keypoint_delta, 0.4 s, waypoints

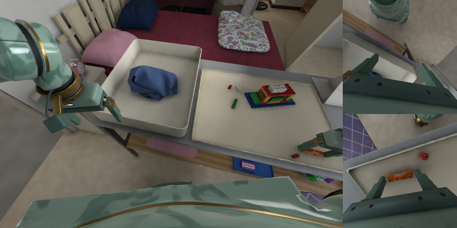R 554 486 121, 0 100 0, -95 0 30, 80. L -213 317 171, 0 100 0, -100 0 -8, 110. Base. Camera 512, 0 86 51, 100 0 0

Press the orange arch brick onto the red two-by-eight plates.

R500500500475501508525501493 L500500500 B500500500
